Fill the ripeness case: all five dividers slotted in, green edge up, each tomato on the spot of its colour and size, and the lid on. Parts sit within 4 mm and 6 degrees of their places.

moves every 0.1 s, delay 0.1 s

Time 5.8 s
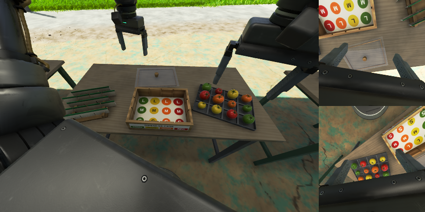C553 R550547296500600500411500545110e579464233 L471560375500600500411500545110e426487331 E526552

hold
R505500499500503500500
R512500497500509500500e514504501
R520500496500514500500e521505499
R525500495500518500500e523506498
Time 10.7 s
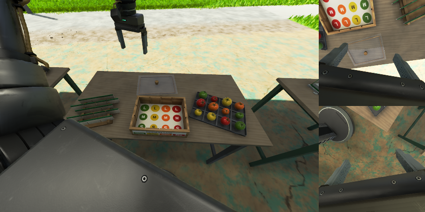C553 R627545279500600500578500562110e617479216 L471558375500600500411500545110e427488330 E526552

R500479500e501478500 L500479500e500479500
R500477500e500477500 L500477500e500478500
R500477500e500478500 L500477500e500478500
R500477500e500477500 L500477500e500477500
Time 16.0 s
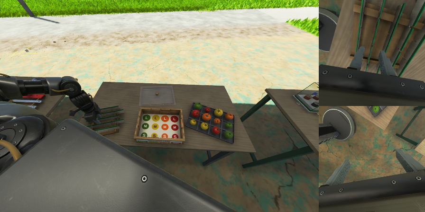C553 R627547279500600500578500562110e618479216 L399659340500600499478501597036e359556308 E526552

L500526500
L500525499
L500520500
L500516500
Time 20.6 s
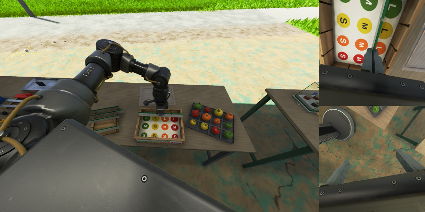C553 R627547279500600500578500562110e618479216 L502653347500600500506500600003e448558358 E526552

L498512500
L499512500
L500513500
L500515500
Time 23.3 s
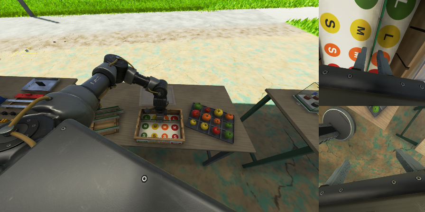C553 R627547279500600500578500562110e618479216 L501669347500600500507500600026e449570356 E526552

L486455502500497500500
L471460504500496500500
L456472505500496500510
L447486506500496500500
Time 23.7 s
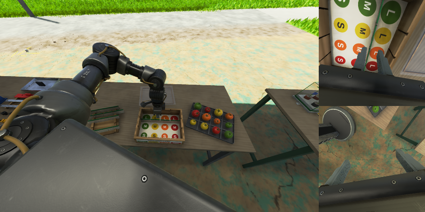C553 R627547279500600500578500562110e618479216 L493652348500600501502499600026e436557358 E526552

L443495507499496500500e445491492
L443500508499496500500
L443500508500496500500
L443500507500496501500
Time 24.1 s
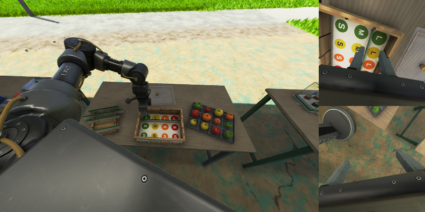C553 R627546279500600500578500562110e618479216 L474649351501600500497500600036e419553355 E526552

L443501507500496501500
L443501507500496500500
L443501507500496500500e451498471
L443501507500496500500e455495470
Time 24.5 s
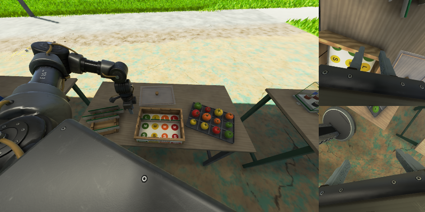C553 R627546279500600500578500562110e618479216 L451649354501600500492500600036e396554346 E526552

L444500508500496501500e460498469
L444501508500496501500e462501468
L444500507500496500500e465501467
L443501507500496500500e469500468
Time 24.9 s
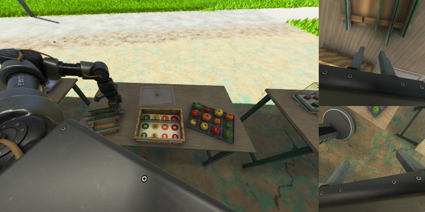C553 R627547279500600500578500562110e618479216 L428650357500600500486500599036e379554334 E526552

L444500507501496500500
L446501507501496501500
L451500506500496501500
L462500505
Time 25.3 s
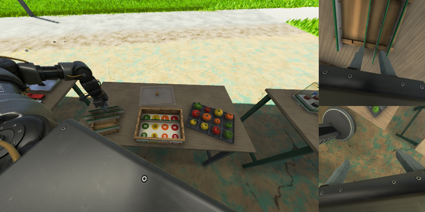C553 R627546279500600500578500562110e618479216 L405650361501600500481500598036e368554321 E526552

L476500504500498500500
L489500502
L496500501
hold
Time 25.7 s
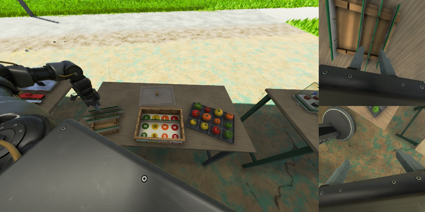C553 R627546279500600500578500562110e618479216 L394650362501600500478500597036e364554316 E526552

hold
hold
L500509500
L500519500
L500529500
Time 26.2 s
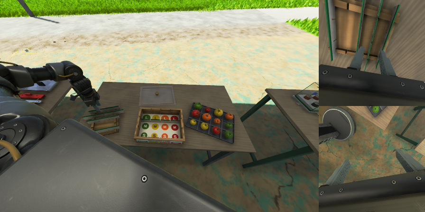C553 R627546279500600500578500562110e618479216 L394652362501600500478500597036e364555317 E526552

L501534500500500500484
L500535499
L500532499
L500526500
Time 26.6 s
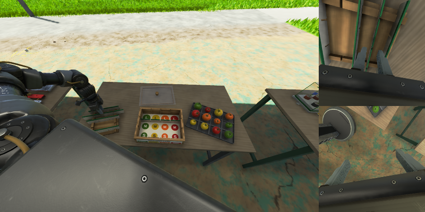C553 R627546279500600500578500562110e618479216 L394665362500600500478500597020e368557321 E526552

L500520500
L500511500
L500504500
hold
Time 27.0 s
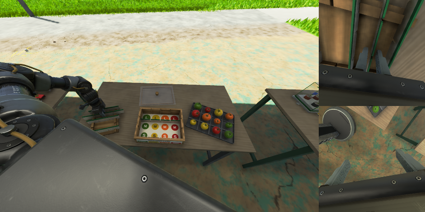C553 R627546279500600500578500562110e618479216 L393673362500600500478500597020e371560324 E526552

L501500499500500500480
hold
L500500500
hold
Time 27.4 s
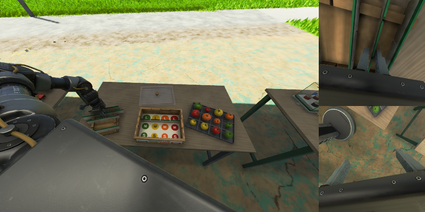C553 R627546279500600500578500562110e618479216 L394673362500600500478500597009e371560325 E526552

hold
hold
hold
hold
L500490500
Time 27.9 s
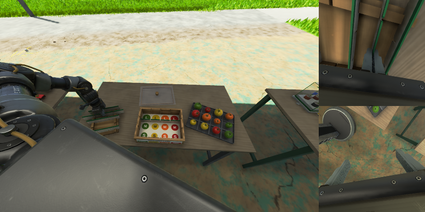C553 R627546279500600500578500562110e618479216 L394673362500600500478500597003e371560325 E526552

L500479500
L500466500
L502457499
L512455496500502501500
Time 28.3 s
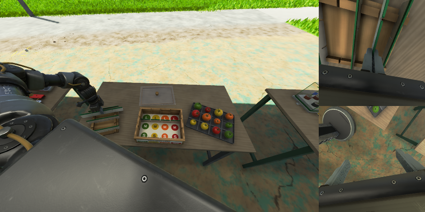C553 R627546279500600500578500562110e618479216 L394664362500600500478500597003e368558321 E526552

L524460492500503501500
L539473488500504500500
L548486486499504500500
L554495484499504500500e518496525
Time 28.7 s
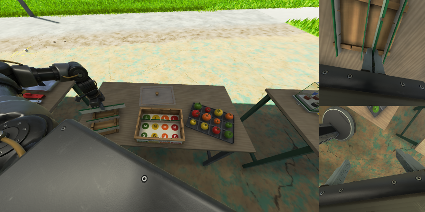C553 R627546279500600500578500562110e618479216 L408649358500600501482499598003e367555321 E526552

L555498484500504500500
L555500484500504500500
L555500483499504499500
L555500483499504499500
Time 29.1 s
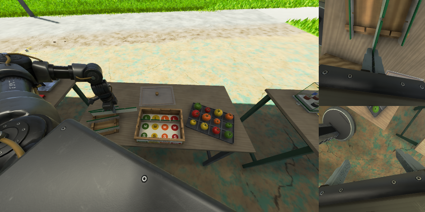C553 R627547279500600500578500562110e618479216 L427650352499600501487499599003e375555329 E526552

L555500483500504500500e542500535
L555500483500505500500e548500535
L555499484500504500500e552500533
L554500483500504500500e554501530
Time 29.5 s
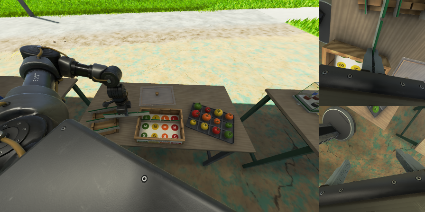C553 R627547279500600500578500562110e618479216 L449649345500600500493499600003e392555343 E526552

L554500483500504500500
L554500483499504499500
L555500484499504499500e564498518
L555501484500504499500e567492515
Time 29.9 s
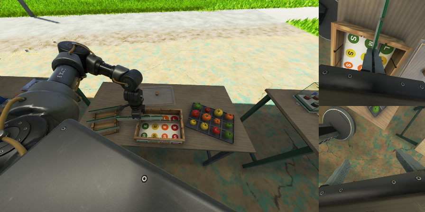C553 R627547279500600500578500562110e618479216 L471650338500600500498500600003e415556354 E526552

L554502484500504500500
L552503484500504500500
L546505485500504500500
L535506489
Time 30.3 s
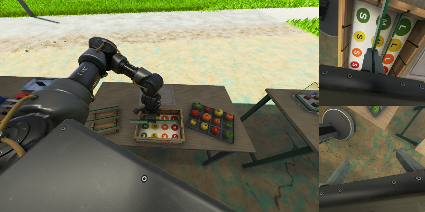C553 R627547279500600500578500562110e618479216 L492650331500600500504500600003e442555358 E526552

L522505493500502499500
L511503497
hold
hold
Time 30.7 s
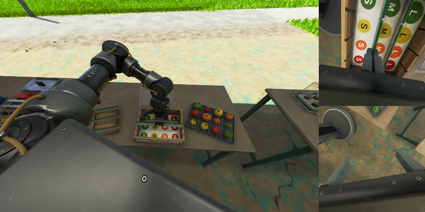C553 R627547279500600500578500562110e618479216 L501652329500600500507500600003e454557357 E526552

hold
hold
L499505500
L499510500
L499512500
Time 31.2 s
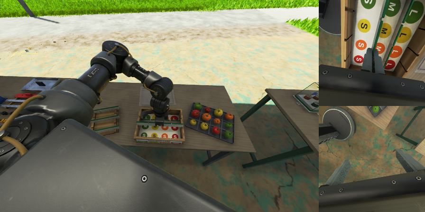C553 R627547279500600500578500562110e618479216 L500653329500600500507500600003e454558357 E526552

L500512500
L500514500e503507499
L500516500
L500519500
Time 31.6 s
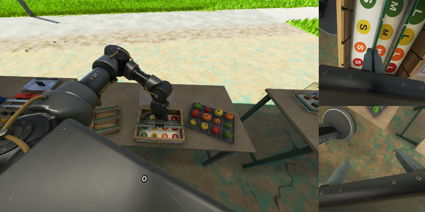C553 R627547279500600500578500562110e618479216 L500658329500600500506500600003e454562357 E526552

L499522500
L499524500
L500523500
L500520500
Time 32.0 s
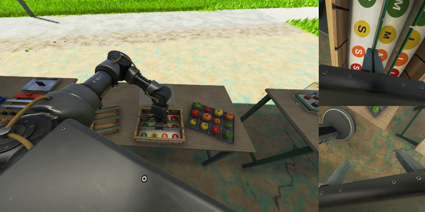C553 R627546279500600500578500562110e618479216 L500668329500600500507500600003e455570356 E526552

L500515499
L500509500
hold
L500500500
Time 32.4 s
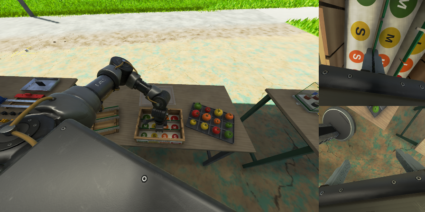C553 R627546279500600500578500562110e618479216 L500673329500600500507500600003e454573355 E526552

hold
hold
L500500500500500501523
hold
hold
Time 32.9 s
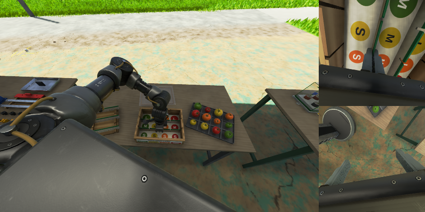C553 R627546279500600500578500562110e618479216 L500673329500600500507500600012e455573355 E526552

L500500500500500500500
hold
hold
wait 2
L500495500
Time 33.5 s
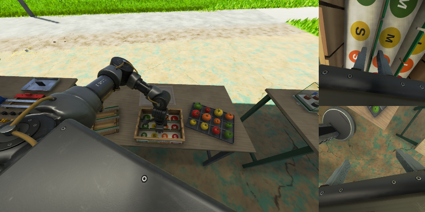C553 R627546279500600500578500562110e618479216 L500673329500600500507500600026e455573355 E526552

L500489500
L500480500
L499472500
L493461503500498500500e491468506
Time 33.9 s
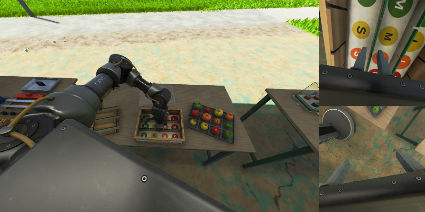C553 R627546279500600500578500562110e618479216 L500668329500600500506500600026e455570355 E526552

L485455506500497500500e483461506
L470460512500496500500
L456472516500496500510
L446486519499495500500
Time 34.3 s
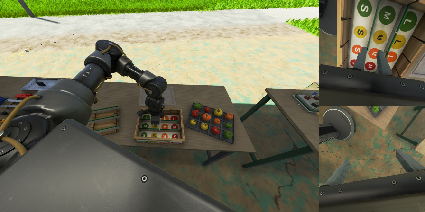C553 R627547279500600500578500562110e618479216 L492652332500600501502499600026e447557358 E526552

L442495519499495500500
L441500516500495501500
L442501512500496501500
L441501506500496500500e437496477
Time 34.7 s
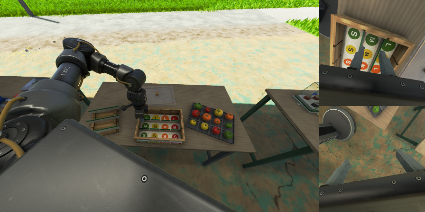C553 R627547279500600500578500562110e619479216 L467650340500600500495500600036e414554353 E526552

L440501502500496500500e436497472
L440500498500495500500e438498467
L439501495500495500500
L441501492500495500500
